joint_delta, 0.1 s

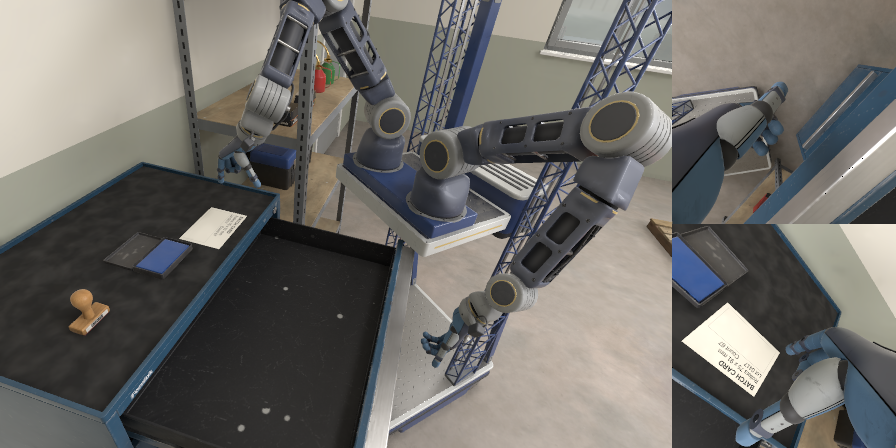R joints 21 34 50 111 115 -58 -65, 674 -57 256, -11 14 -98, 63 -76 -17, 60, tips 13 -10 103, 13 89 104, 5 36 62, -9 34 55. L joints 94 55 28 127 13 18 48, 430 379 65, 65 -66 -38, 26 -27 93, 0, tips 54 -80 67, 19 -68 88, 4 -70 93, -11 -66 89. Torso joints 647. Camera 896 696 703, -46 -67 -58, -86 50 10

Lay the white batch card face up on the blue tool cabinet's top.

done
